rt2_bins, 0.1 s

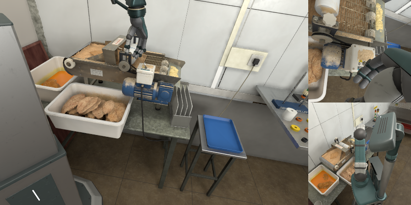R -94 -473 1206, -6 47 -88, 0 -88 -47, 30, tips 15 24 124, 21 69 125, 4 70 126. Base. Camera -606 -54 1465, 51 -61 -60, -70 -71 12

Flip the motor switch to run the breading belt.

0 128 124 126 134 128 142 176 128 128 128 128 128 128 128 128 128 128 128 128
